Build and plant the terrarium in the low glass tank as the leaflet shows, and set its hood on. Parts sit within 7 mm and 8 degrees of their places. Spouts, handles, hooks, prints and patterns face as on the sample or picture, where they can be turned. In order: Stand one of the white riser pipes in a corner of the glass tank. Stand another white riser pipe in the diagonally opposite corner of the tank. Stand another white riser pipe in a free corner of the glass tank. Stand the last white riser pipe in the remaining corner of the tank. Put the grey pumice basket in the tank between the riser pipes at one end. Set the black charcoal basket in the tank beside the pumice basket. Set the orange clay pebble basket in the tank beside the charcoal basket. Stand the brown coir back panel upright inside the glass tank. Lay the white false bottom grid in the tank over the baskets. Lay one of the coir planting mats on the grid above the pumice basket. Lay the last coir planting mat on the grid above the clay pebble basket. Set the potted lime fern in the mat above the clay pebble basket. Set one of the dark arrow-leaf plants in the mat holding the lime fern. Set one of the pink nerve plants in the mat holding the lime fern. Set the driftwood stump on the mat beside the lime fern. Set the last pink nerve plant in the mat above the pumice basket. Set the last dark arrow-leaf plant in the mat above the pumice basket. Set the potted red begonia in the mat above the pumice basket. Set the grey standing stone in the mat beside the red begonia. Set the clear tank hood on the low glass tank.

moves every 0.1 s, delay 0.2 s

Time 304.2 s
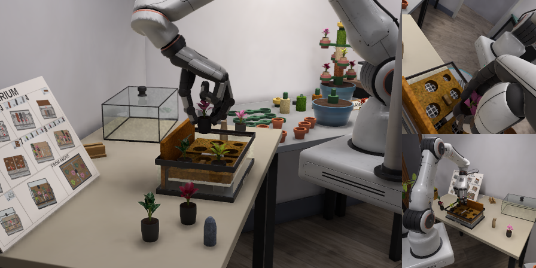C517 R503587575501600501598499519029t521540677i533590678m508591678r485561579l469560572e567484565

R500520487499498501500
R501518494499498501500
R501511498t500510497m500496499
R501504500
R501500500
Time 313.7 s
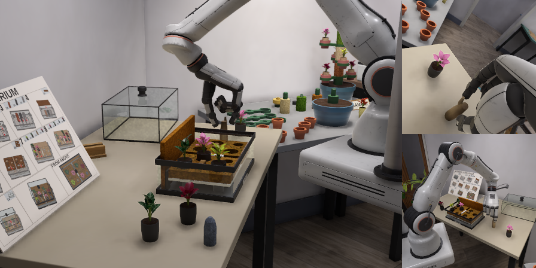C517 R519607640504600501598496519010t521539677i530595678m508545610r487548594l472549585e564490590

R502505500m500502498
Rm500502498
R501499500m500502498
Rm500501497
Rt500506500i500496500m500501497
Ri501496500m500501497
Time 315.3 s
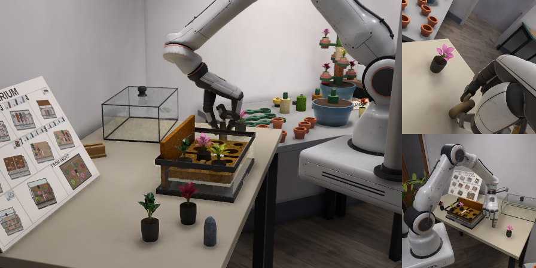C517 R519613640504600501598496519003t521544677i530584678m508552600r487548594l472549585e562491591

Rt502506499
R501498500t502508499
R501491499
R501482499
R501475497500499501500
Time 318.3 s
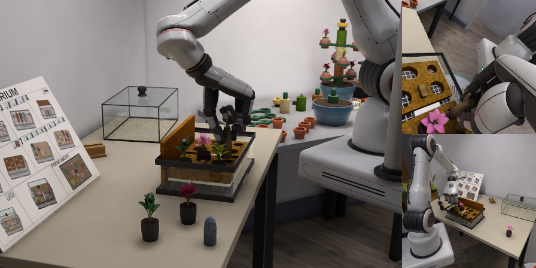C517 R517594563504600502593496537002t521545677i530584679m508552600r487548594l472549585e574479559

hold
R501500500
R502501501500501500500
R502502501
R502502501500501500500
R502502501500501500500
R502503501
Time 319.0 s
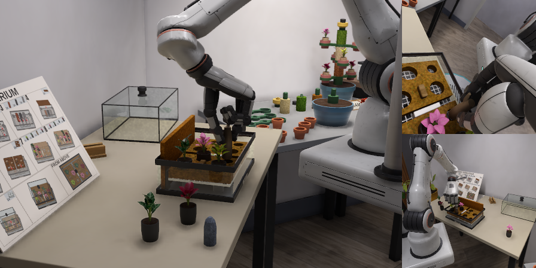C517 R518594563503600502593496537002t521545677i530584679m508552600r487548594l472549585e574479559

R501505500
R501507500
R501508500
R501507501
R501506501
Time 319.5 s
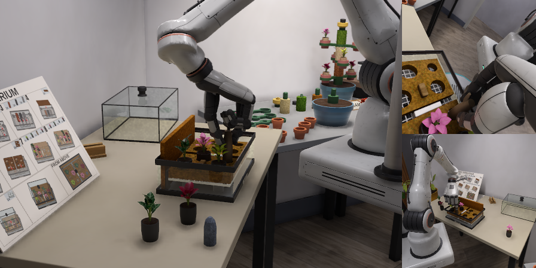C517 R518597563504600502593496536002t521545677i530584679m508552600r487548594l472549585e573480559

R501506500
R501505500
R501503500
R501501501
R501500501
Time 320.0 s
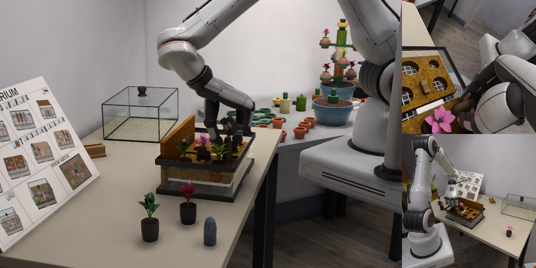C517 R518601563504600502593496536002t521545677i530584679m508552600r487548594l472549585e571481558

hold
hold
Rt500491500i499504500
Rt501491499
Rt501491499i499504500
Rt500496500i500504500
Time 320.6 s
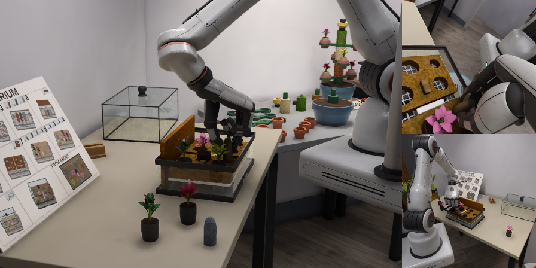C517 R518602563504600502593496536003t521544677i530585679m508552600r487548594l472549585e571481559

Rt499501500i500504500
Rt499503501i500504500
Rt500504500i500504499
Ri500504499
Ri500502500
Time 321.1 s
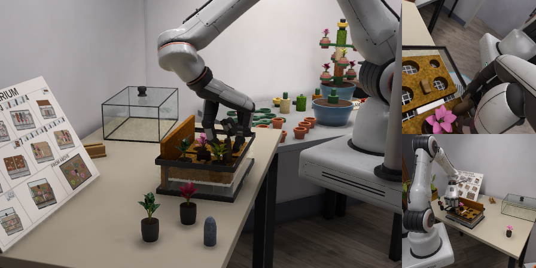C517 R518602563504600502593496536014t521537677i529592679m508552600r487548594l472549585e571481559

hold
hold
R501490500
R501480500
R501471500
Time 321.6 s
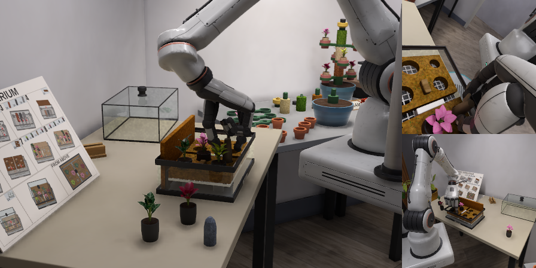C517 R518601563504600502593496536013t522539676i529595678m508552600r487548594l472549585e571481559

R501466502
R503464510500497502500
R505467521500492504500
R508478530500488506500
R509489537499485507500
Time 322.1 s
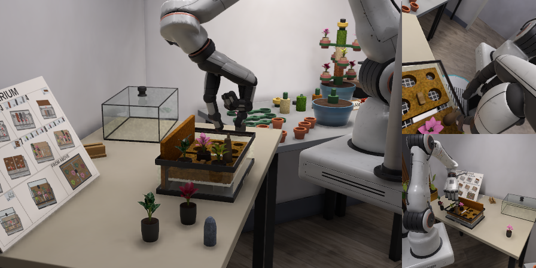C517 R518584566501600501592499539013t522539676i529595678m508552600r487548594l472549585e580477560

R508495537499485508500
R508496536499484508500
R508497534499484508500
R508498532498484508500
R507499531498483507500
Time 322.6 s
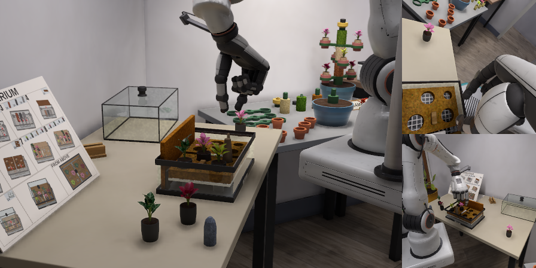C517 R522579585487599496576513563013t522539676i529595678m508552600r487548594l472549585e601470565

R507499531498484507500
R507499530498484507500
R507499530498483506500
R506500530499483505500
R505500529499484505500
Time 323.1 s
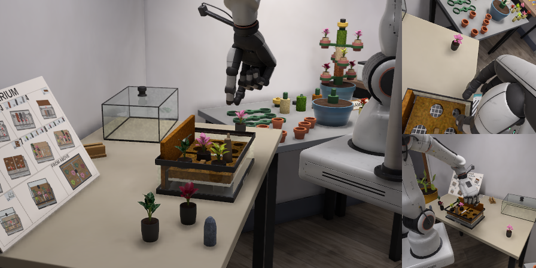C517 R525579601476596484550526583013t522539676i529595678m508552600r487548594l472549585e620469565

R505501529498483505500
R505501529498483505500
R505501529499483505500
R505501529500483505500
R505501529500483504500
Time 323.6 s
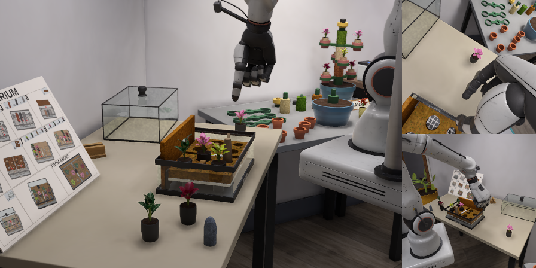C517 R527580616476592470518534592013t522539676i529595678m508552600r487548594l472549585e627470561

R505502530501483504500
R504502530502483504500
R505502530502483504500
R505503531502483505500
R505503532502483505500
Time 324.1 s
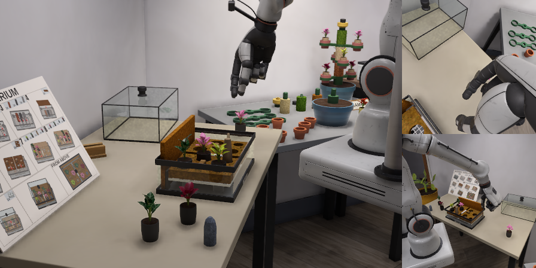C517 R530581631481591462483535592013t522539676i529595678m508552600r487548594l472549585e622469560

R505504532503483505500
R505504532504484506500
R506505532504484506500
R506506533504484507500
R506508534503484507500
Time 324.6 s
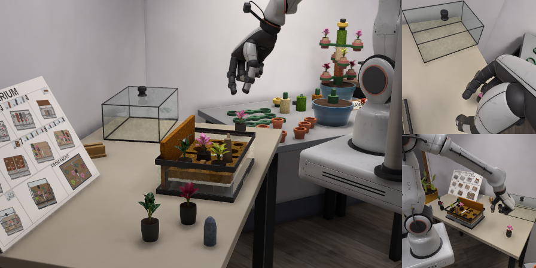C517 R533583648486591460451528582013t522539676i529595678m508552600r487548594l472549585e613469570

R507510536503484508500
R507513537503485508500
R507515537503486508500
R506519534503487508500
R506522528502489507500
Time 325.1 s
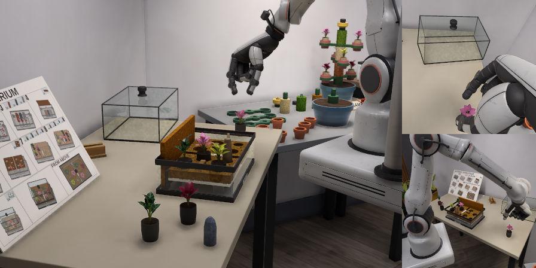C517 R536588667486591461425516564013t522539676i529595678m508552600r487548594l472549585e606473590

R504521517501492505500
R502517508501495503500
R501509502501498502500
hold
hold
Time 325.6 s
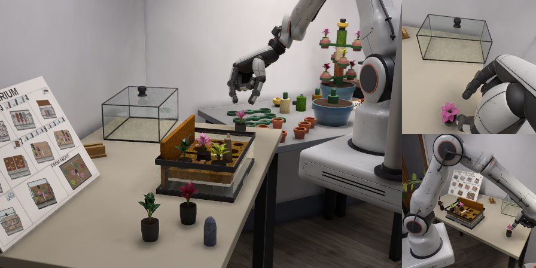C517 R538599678484590460414507550013t522539676i529595678m508552600r487548594l472549585e603481609

hold
hold
hold
R500500498
hold
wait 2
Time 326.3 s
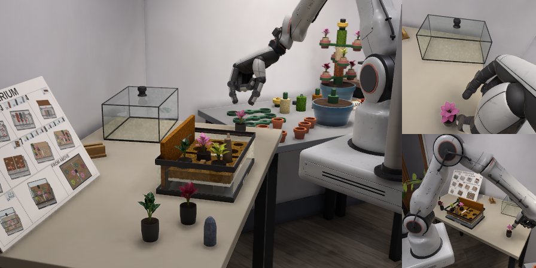C517 R538599678484590461414507551013t522539676i529595678m508552600r487548594l472549585e603481610

Rt500495500i500504500
hold
hold
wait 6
R501507499
R501516499
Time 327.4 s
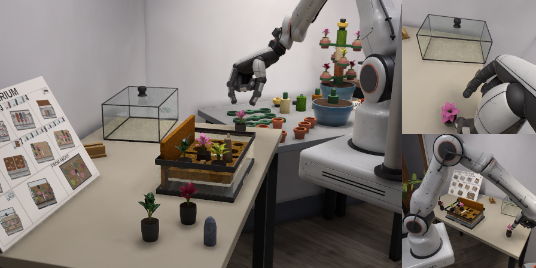C517 R538599678484591461414507551020t521534676i529599678m508552600r487548594l472549585e603481610

R501524499
R500528498
R499526493
R497520489
R497513487
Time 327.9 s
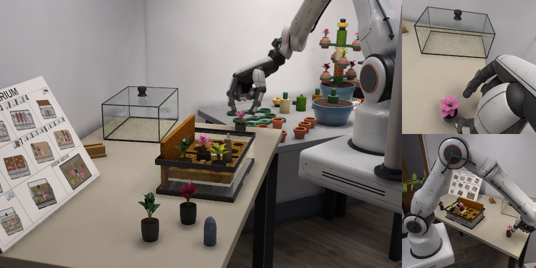C517 R538609678484590460414507550020t521534676i529599678m508552600r487548594l472549585e601485615

R497510487
R497506490
R498504492
R499501495
hold
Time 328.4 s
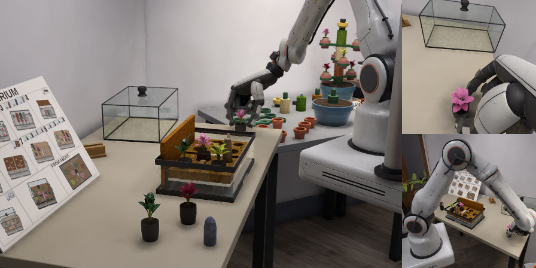C517 R536617672484590461414507551020t521534676i529599678m508552600r487548594l472549585e600486615

hold
hold
Rt500505500i502496500
hold
Ri501496500
Ri500496500
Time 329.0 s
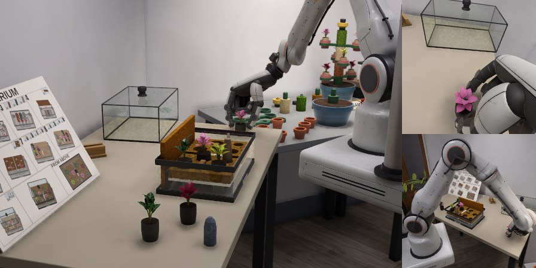C517 R535618671484591461414507551016t522537677i531597678m508552600r487548594l472549585e599486615

Ri500496500
Rt500501500i500496500
Rt499502500i500496500
Rt499504500i500496500
Rt499505499i500496500
Rt500506499i500496500
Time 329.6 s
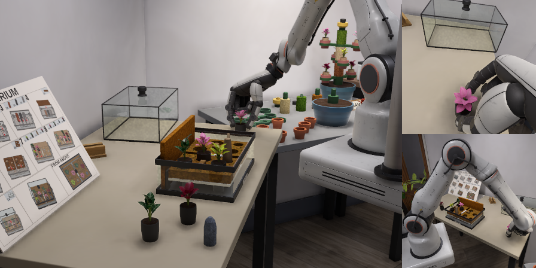C517 R535618671484590461414507551013t521538677i531592679m508552600r487548594l472549585e599486615

Rt501507499i499495500
hold
R501499499
R501492499
R500483499
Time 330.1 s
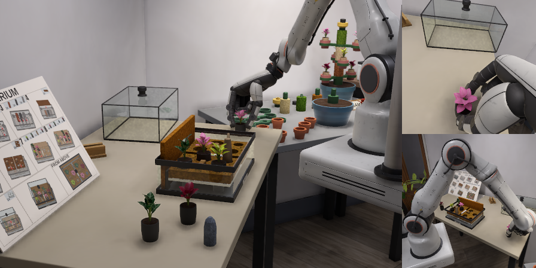C517 R535617671484590461414506551011t520540677i531592680m508552600r487548594l472549585e599485615

R500474499500499500500
R500470496500497500500
R498467487500494500500
R495467476500490500500
R493470465499487500500
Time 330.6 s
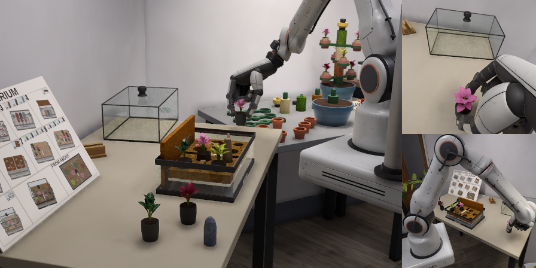C517 R535606670485591461413506548011t520540677i531593681m508552600r487548594l472549585e601482610

R492476458499485500500
R491481454499483500500
R491484452499482500500
R491488454499483500500
R491492453498482500500
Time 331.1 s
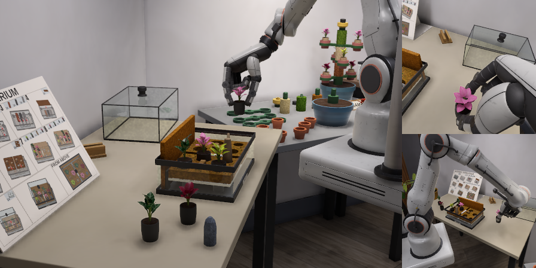C517 R531592649496591459403506524011t521540677i531593681m508552600r487548594l472549585e602475596

R491494453498482500500
R491496455499482500500
R491497454499482500500
R491499452498482500500
R492501453498483500500
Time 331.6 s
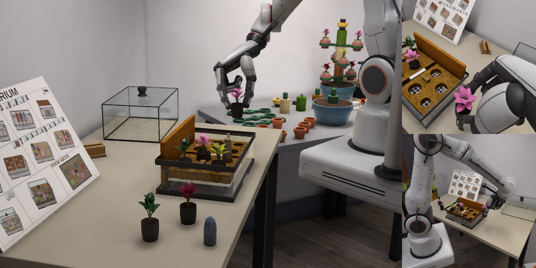C517 R527589624510591460401507490011t520540677i531593681m508552600r487548594l472549585e601473588

R492503455499484500500
R492504457499486501500
R493505461498488501500
R494507465498490500500
R495509469499492500500
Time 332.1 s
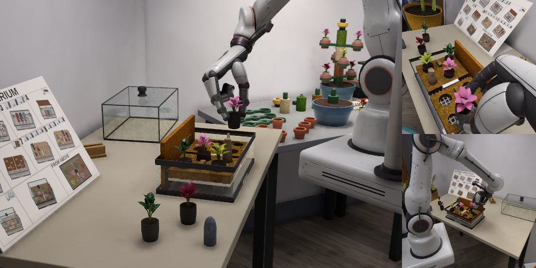C517 R522590600522591464408507461011t521540677i531593681m508552600r487548594l472549585e599472583

R496511473499493501500
R497512478499494501500
R498513485499496501500
R499512491499498501500
R500507496500499500500
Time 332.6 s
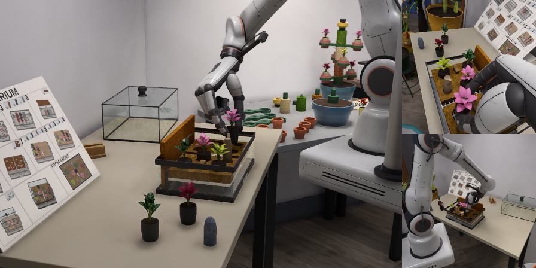C517 R520596586527590467415507448011t521540677i531593681m508552600r487548594l472549585e594473581

hold
R501499500
hold
hold
hold
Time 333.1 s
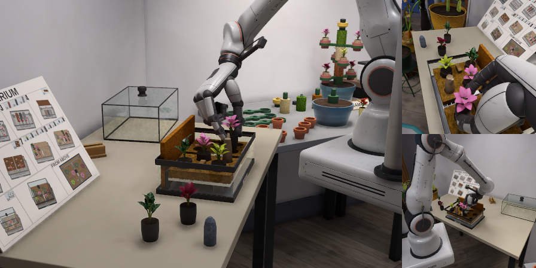C517 R520599584528590468416507447011t520540677i531593681m508552600r487548594l472549585e592474582

R501499501
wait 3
R501500501
R501501501
R501502501
R501503501
